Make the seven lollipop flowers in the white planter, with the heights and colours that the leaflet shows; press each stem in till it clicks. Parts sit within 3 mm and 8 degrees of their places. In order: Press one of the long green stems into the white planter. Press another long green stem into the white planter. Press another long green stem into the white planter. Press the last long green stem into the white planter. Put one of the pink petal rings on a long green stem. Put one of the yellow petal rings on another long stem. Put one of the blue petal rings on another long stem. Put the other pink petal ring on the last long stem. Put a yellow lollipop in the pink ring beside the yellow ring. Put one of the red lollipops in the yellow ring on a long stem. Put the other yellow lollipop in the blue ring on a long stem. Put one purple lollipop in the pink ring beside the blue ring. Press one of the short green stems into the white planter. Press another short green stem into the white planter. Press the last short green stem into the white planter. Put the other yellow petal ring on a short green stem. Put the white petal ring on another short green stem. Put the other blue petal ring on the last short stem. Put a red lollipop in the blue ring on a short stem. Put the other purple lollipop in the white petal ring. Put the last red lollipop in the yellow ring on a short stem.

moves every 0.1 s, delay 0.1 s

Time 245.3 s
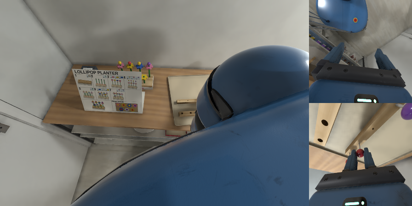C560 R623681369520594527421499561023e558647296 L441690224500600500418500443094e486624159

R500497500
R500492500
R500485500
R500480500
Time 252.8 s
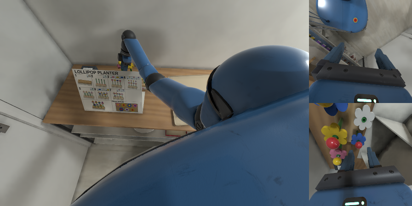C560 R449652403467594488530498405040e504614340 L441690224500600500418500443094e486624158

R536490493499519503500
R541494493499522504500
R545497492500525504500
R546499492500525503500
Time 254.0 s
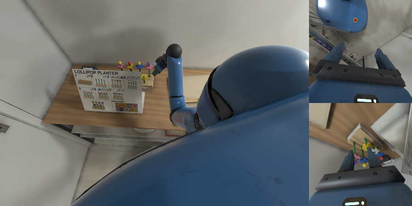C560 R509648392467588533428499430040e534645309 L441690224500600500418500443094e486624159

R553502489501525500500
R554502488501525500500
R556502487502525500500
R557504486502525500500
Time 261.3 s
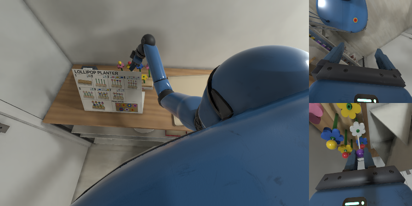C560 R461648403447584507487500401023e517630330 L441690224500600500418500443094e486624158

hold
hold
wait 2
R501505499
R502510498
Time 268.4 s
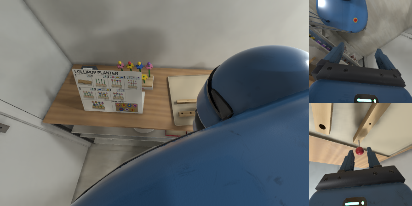C560 R638680369534589531433500574040e562645297 L441690224500600500418500443094e486624158

hold
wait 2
R500500500500500500460
hold
hold
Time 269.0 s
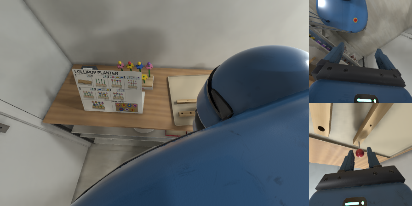C560 R638681369534589531433500574038e561645297 L441690224500600500418500443094e486624158

hold
hold
hold
R499497500
R499492500
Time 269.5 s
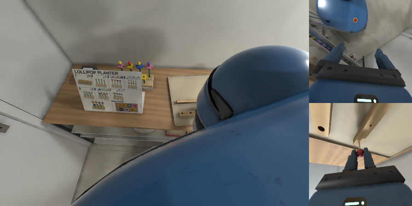C560 R638681369534589531433500574023e561645297 L441690224500600500418500443094e486624158

R500486500
R500479500
R495474500500499500500
R486472502500496500500
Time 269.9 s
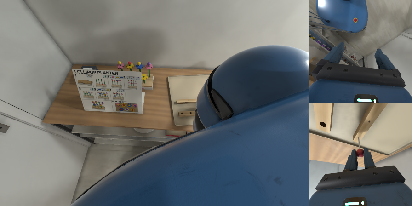C560 R638673369534589531433500574023e562645298 L441690224500600500418500443094e486624158

R473470506500492500500
R458469509499487500500
R446470511499483501500
R440473512500481501500
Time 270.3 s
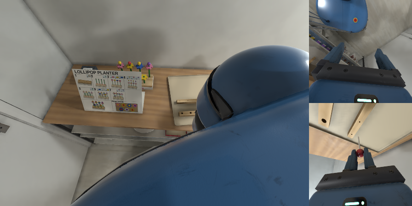C560 R623660372529589535422501563023e558646299 L441690224500600500418500443094e485624158

R437475513500480501500
R435478515500480500500
R435480516501480500500
R435482518502480500500
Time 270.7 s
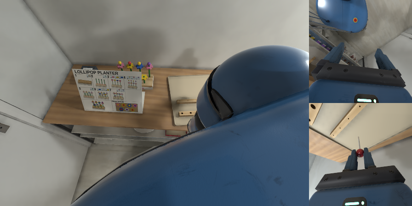C560 R596650378518589543407501538023e552647300 L441690224500600500418500443094e486624158

R434485519502480500500
R433487519502479501500
R433489520503479501500
R432491520503479501500
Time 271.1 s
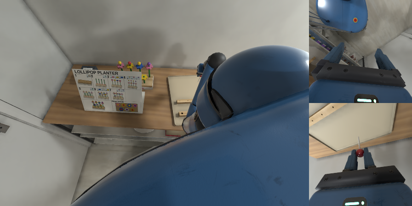C560 R567643386504587549400500508023e546647303 L441690224500600500418500443094e486624158

R431493519502479501500
R431494518501478500500
R431495516500477500500
R431495515499477501500
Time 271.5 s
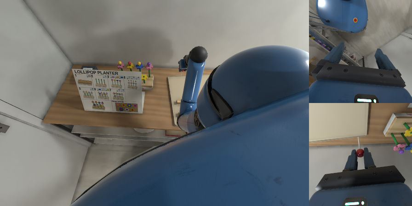C560 R537640394489586549403501477023e539645309 L441690224500600500418500443094e486624158

R431496513499477500500
R431497512499477500500
R432498511499478500500
R433499509498478499500
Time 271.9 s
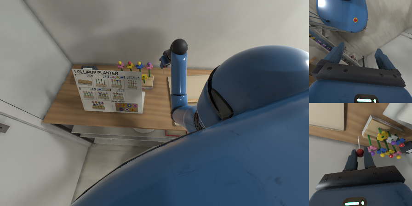C560 R508639400474587541416500445023e530640318 L441690224500600500418500443094e486624158

R439504507498479499500
R449509506499482500500
R464513504500487500500
R479516502500493500500
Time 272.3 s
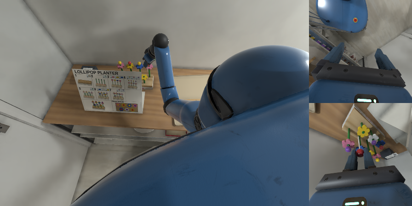C560 R484641403465589530435500424023e522636323 L441690224500600500418500443094e486624158

R490516501500497500500
R497511501
R500507500
R500505500
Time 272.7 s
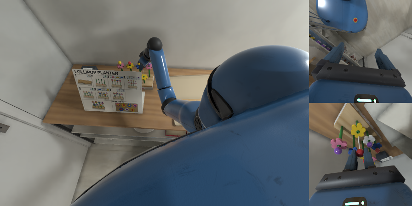C560 R479647403464589528439500421023e522637322 L441690224500600500418500443094e486624158

R500504500
hold
R501501500
hold
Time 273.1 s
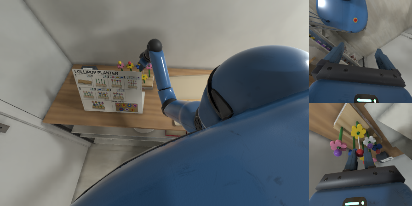C560 R479648403464589528439500421023e522637321 L441690224500600500418500443094e486624158

R500500500
hold
hold
R501504499
R501508497
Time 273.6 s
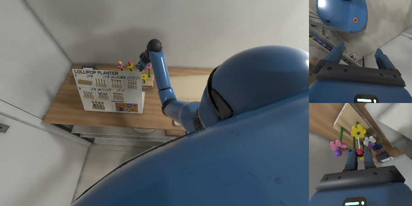C560 R480649403464589528439500421023e522637321 L441690224500600500418500443094e486624158

R501508498
R500507500
R500510500499500500500
R500514500
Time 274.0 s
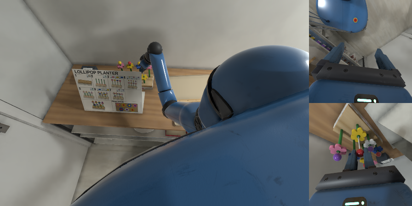C560 R480653403464589528439500421023e523639319 L441690224500600500418500443094e486624159

R501518501499500500500
R501520500
R500518500499500501500
R500515500
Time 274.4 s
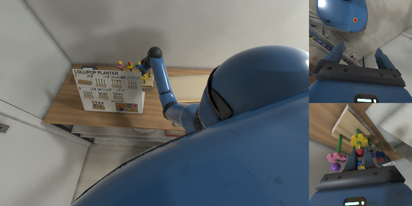C560 R480662403463589526439498421023e524640317 L441690224500600500418500443094e486624158

R500509500500500500500
R500505500
hold
hold
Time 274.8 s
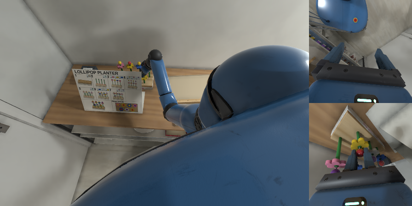C560 R480664403463589527439498421023e524640316 L441690224500600500418500443094e486624159

hold
R500501500499500500527
hold
hold
hold
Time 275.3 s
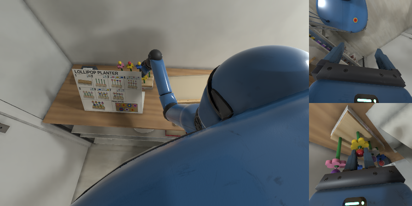C560 R480664403463589526439497421035e524640316 L441690224500600500418500443094e486624158

hold
hold
hold
R500494500
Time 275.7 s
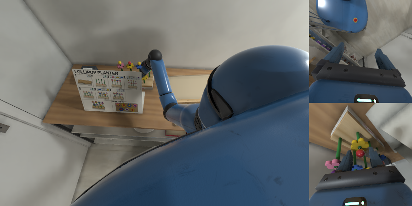C560 R480664403463589526439497421050e524640316 L441690224500600500418500443094e486624159

R500488500
R500484500
R500481499
R501473498501500501500
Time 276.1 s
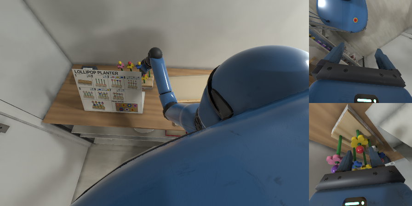C560 R480660403463589526439498421050e523640318 L441690224500600500418500443094e486624158

R503465495502500502500
R507455490504501504500
R511447485506502507500
R513447480507502508500
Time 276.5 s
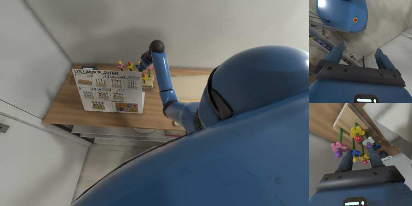C560 R482645400460587530438498422050e524638319 L441690224500600500418500443094e486624158

R514453476508502509500
R513467468508502510500
R513481461508501509500
R512495459505499505500
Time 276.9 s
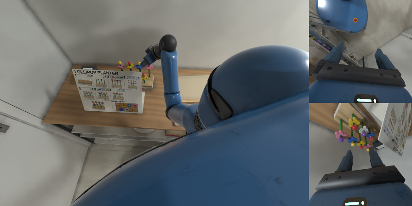C560 R488624387449575542435499424050e529643311 L441690224500600500418500443094e486624158

R511505462502497502500
R508512472500497500500
R505515483498497499500
R502510492
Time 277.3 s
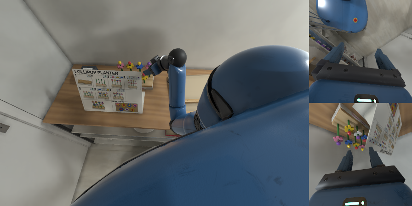C560 R492626373446572543438500422050e533648300 L441690224500600500418500443094e485624159

hold
hold
R500500500
hold
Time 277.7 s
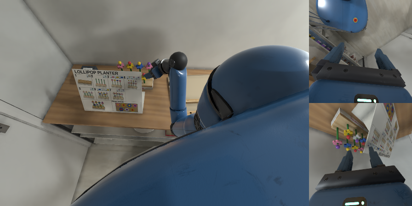C560 R492628372446573542439500421050e533648299 L441690224500600500418500443094e486624159

hold
R497495503501501500486
R492490508501502501500
R482488516501504501500
R472489525501505501500
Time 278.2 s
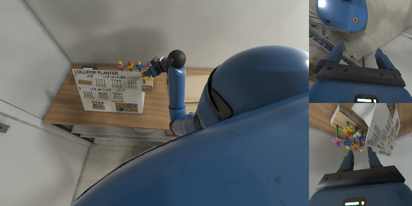C560 R490625375446572544437500422036e532647301 L441690224500600500418500443094e485624159

R463494534499505499500
R457500539496504496500
R454505541493503492500
R453509542492503491500
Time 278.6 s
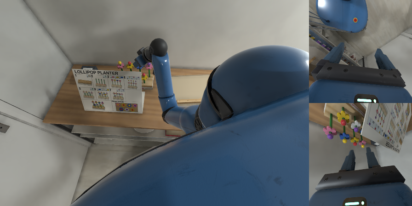C560 R471624392454578543432500427036e518638318 L441690224500600500418500443094e486624158

R453510542492503491500
R454510541493503492500
R455513539495503494500
R458517537495503495500
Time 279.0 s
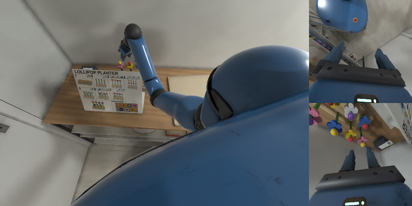C560 R450630410465587535429500430036e504623332 L441690224500600500418500443094e486624158

R466521531496503496500
R474522524497503497500
R484521515
R492518508500501499500
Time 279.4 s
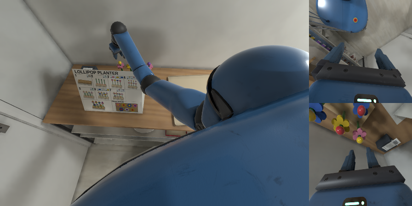C560 R438639421471590531426500433036e496611338 L441690224500600500418500443094e486624158

R497513503
R499507501
R501504500
R500502500
